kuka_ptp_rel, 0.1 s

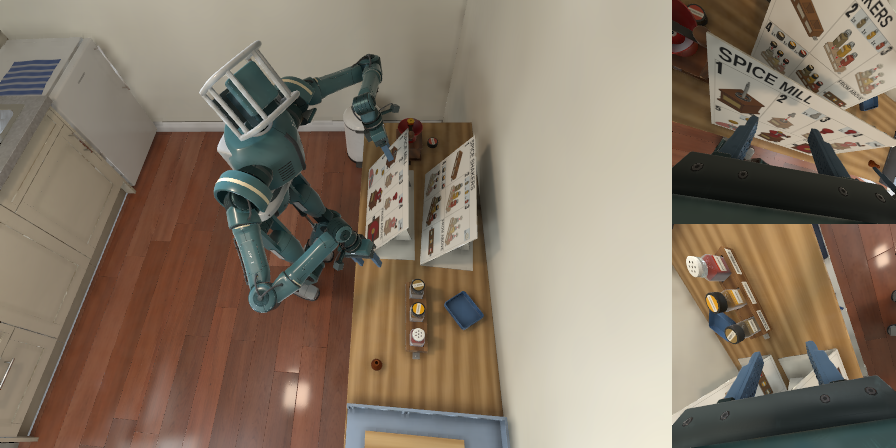R joints 54 54 -53 123 -126 93 145, 467 -228 992, 44 0 -90, -90 -2 -44, 60. L joints 85 49 -65 129 -104 98 103, 419 161 1103, 42 -7 -90, 41 -87 27, 70. Torso joints 430. Base. Camera 637 -703 2192, -24 42 -87, 94 33 -10

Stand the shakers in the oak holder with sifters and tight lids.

R: PTP_REL {A1 0.04, A2 -0.06, A3 -0.02, A4 0.05, A5 -0.03, A6 0.10, A7 0.07}
L: PTP_REL {A1 0.00, A2 2.01, A3 1.04, A4 -0.66, A5 1.56, A6 -0.21, A7 -1.77}
